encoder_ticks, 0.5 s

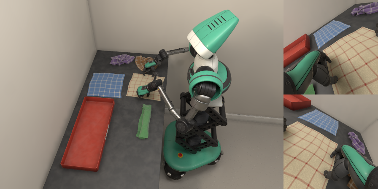R joints -2 51 -13 132 28 -68 49, 412 -209 865, 2 19 -98, 100 -7 1, 33, tips 15 14 124, 15 79 125, 6 44 74, -10 41 66, -21 39 60. L joints 18 17 -39 121 5 -85 45, 428 14 865, -2 -17 -98, -100 6 0, 33, tips 15 -14 124, 15 -80 125, 6 -44 74, -10 -40 66, -21 -39 60. Torso joints 277. Base. Camera 272 1253 2229, 9 -67 -74, -99 -13 0
2023,2629,1903,3554,2368,1272,2606,33,15,14,124,15,79,125,6,44,74,-10,41,66,-21,39,60,2253,2245,1603,3424,2105,1081,2560,33,15,-14,124,15,-80,125,6,-44,74,-10,-40,66,-21,-39,60,277,0,0,2048

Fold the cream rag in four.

2023,2627,1900,3551,2365,1274,2606,1,16,36,121,17,58,122,6,44,71,-10,41,63,-21,39,57,2253,2246,1602,3422,2105,1082,2560,0,17,-36,120,17,-58,121,6,-43,71,-9,-40,63,-21,-39,57,276,0,0,2048
